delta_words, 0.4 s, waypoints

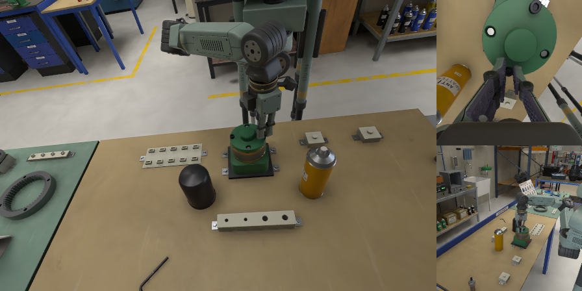R 57 458 441, 0 100 0, -33 0 94, 11. Base. Camera 600, -11 75 65, 99 15 0

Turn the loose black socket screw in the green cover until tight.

R right 1 cw 8 open 6 B500500500
